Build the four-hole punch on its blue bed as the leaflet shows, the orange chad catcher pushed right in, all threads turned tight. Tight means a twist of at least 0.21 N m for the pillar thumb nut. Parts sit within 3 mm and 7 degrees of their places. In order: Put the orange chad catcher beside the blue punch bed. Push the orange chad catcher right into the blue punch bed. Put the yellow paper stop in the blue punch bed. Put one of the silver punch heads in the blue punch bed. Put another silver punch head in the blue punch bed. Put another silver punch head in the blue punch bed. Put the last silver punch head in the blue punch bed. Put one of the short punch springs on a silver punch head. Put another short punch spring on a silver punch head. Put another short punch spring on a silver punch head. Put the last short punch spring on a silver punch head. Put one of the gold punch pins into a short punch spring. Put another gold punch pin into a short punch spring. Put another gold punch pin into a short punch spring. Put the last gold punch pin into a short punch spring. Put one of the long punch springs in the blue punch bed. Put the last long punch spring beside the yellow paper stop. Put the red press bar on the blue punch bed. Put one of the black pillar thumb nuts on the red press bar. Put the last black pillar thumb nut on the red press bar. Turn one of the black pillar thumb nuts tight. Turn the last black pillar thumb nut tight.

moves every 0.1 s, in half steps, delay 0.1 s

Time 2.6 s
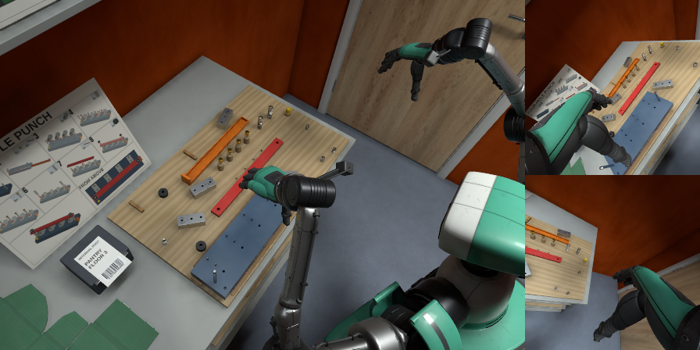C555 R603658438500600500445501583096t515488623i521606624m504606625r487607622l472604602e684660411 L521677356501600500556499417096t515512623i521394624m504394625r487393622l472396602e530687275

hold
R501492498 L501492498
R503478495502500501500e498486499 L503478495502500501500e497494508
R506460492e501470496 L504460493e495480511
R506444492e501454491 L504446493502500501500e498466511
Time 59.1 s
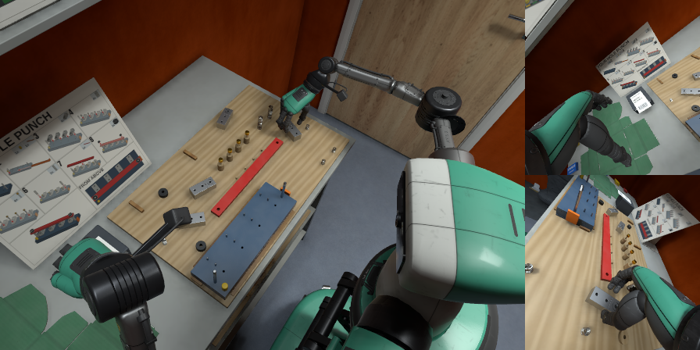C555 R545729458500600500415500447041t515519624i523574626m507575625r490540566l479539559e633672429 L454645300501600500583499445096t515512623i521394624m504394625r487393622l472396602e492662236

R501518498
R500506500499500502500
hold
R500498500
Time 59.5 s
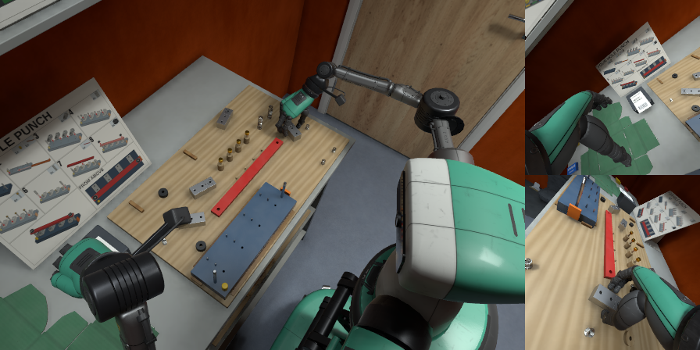C555 R545732458499600499415499447041t515519624i523574626m507575625r490540566l479539559e633673429 L454645300501600500583499445096t515512623i521394624m504394625r487393622l472396602e492662236

hold
Rt500505500i500494500m500495500
hold
Ri500494500m500495500
Rt500504500i500494500m500495500
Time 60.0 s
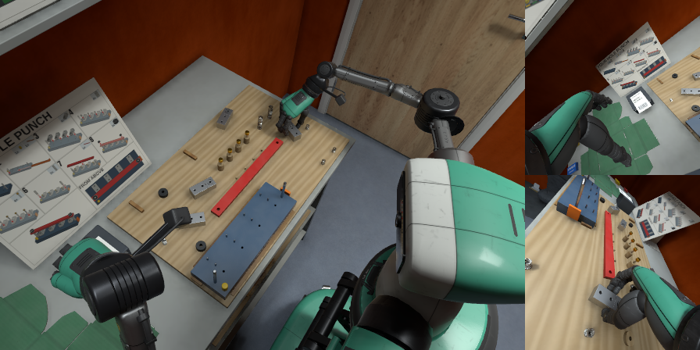C555 R545732457499600499415499447033t515522624i523570626m507571625r490540566l479539559e633673429 L454645300501600500583499445096t515512623i521394624m504394625r487393622l472396602e492662236

Ri500494500m500495500
Rt500501500i500499499m500495500
Rt500503500i500497499m500499500
Rt501512497i499493498m500496498r500500498l500500499
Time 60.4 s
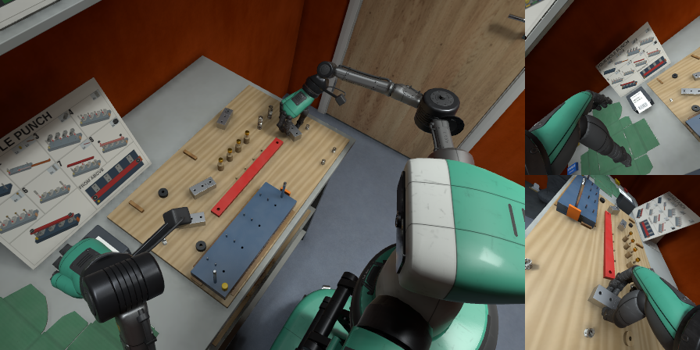C555 R545732457499600499415499447028t515523624i524566625m507566626r490540566l479539559e633673429 L454645300501600500583499445096t515512623i521394624m504394625r487393622l472396602e492662236

Rt502520495i499490498m499493497r500500497l501500497
Rt502522493i499489497m499491496
R500492500t502522494i499488497m499490497r500500497l501501497
R500478500r500500497
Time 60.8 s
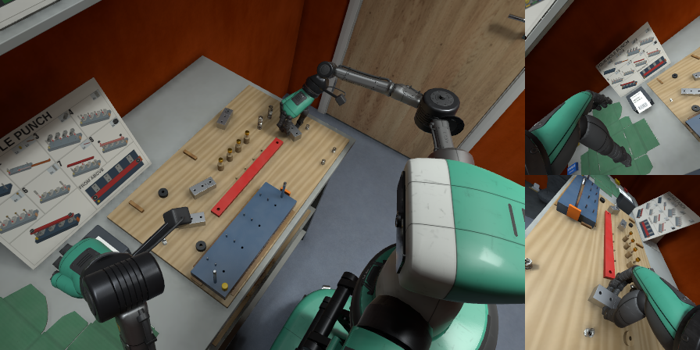C555 R545732458499600499415499447025t515525624i524565626m506566625r490540564l479539557e633673429 L454645300501600500583499445096t515512623i521394624m504394625r487393622l472396602e492662236

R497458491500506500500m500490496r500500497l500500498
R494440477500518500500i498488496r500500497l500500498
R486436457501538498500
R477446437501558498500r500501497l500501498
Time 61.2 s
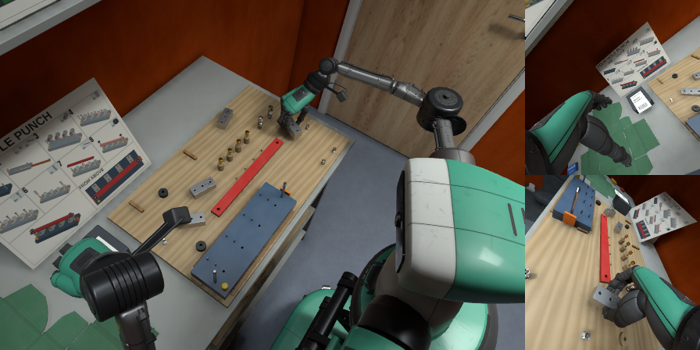C555 R544723455500600499411499454025t515525624i524564626m507565625r490540560l479540554e638671428 L453645300501600500583499445096t515512623i521394624m504394625r487393622l472396602e492662236

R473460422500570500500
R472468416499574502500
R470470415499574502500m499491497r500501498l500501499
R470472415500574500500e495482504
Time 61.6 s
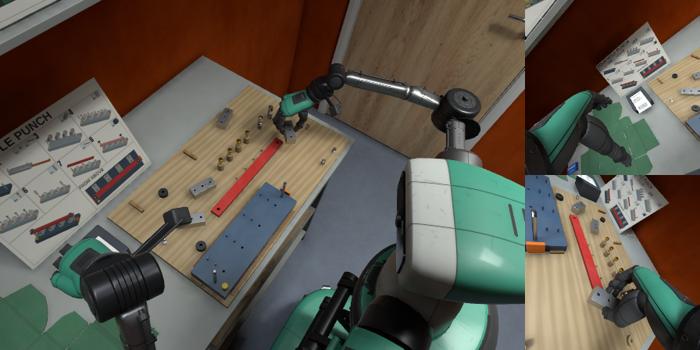C555 R540716442500600500400500494025t515525624i524564625m507565625r490541558l478541552e645670426 L454645300501600500583499445096t515512623i521394624m504394625r487393622l472396602e492662236

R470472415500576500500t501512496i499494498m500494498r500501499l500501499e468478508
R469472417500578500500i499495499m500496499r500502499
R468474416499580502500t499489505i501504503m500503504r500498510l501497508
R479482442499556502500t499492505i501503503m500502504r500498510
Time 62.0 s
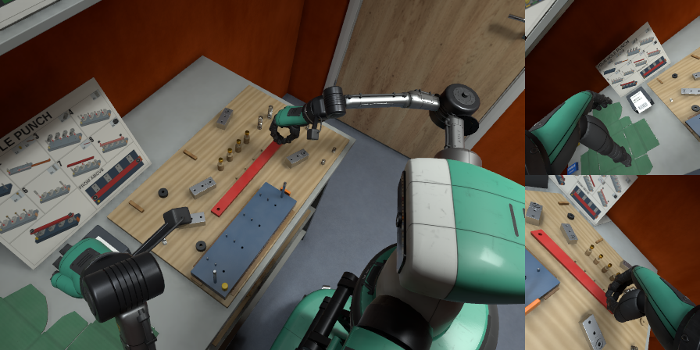C555 R534711425501600501410500544000t516545619i522554623m506554621r490542556l478542551e640666427 L454645300501600500583499445096t515512623i521394624m504394625r487393622l472396602e492662236

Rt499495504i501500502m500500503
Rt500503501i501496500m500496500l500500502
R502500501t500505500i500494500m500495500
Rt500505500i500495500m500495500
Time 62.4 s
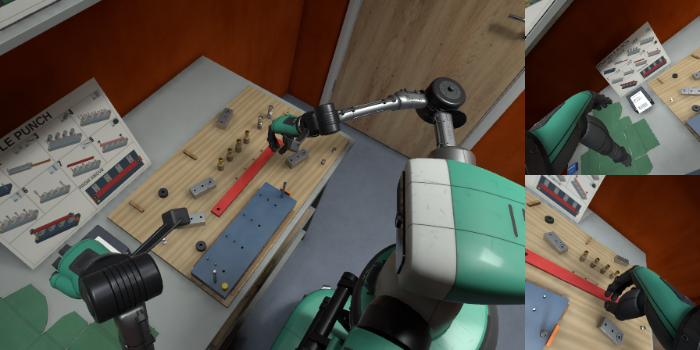C555 R531708418500600501424500565002t515538625i524555626m506555625r490540566l479539559e631664429 L453645300501600500583499444096t515512623i521394624m504394625r487393622l472396602e492662236

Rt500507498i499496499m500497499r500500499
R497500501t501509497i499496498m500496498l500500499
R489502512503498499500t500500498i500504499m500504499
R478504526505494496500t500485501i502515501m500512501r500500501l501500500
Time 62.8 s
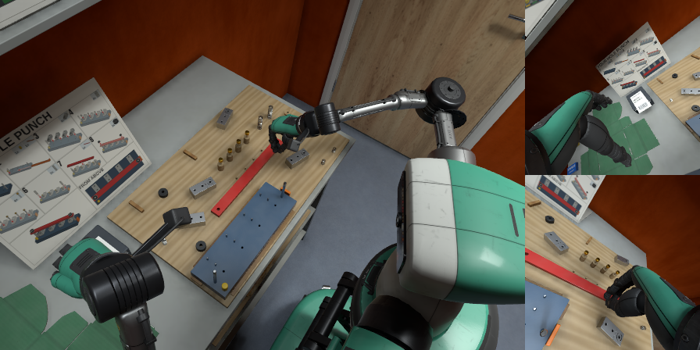C555 R530708418500600500424500565000t515543624i524551625m506551625r490540565l479539559e631664429 L453645300501600500583499445096t515512623i521394624m504394625r487393622l472396602e492662236

R458510549507490493500t500476501i501521500m500524501l500500501
R438514567511486491500i499515500m500517500l500500501
R422518585516482491500i499510500m500511500
R413520593518478491500i499505500m500503500e423494496
